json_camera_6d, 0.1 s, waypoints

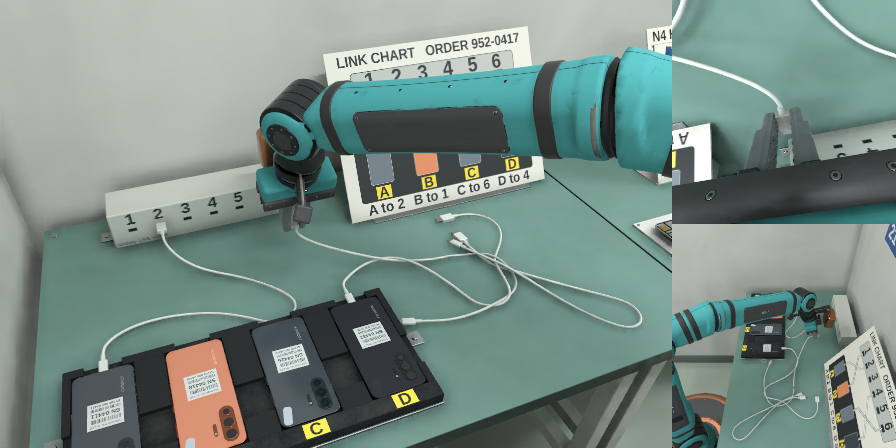R -69 -5 885, -10 58 81, -94 22 -28, 15. Camera 1433, 0 -79 -62
{"arm": {"position": [-0.069, -0.005, 0.885], "rotation": [0.338, 0.786, -0.518, -0.935, 0.219, -0.278], "gripper": 0.015}}

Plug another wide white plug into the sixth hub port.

{"arm": {"position": [-0.103, -0.010, 0.919], "rotation": [0.348, 0.785, -0.512, -0.930, 0.222, -0.292], "gripper": 0.000}}
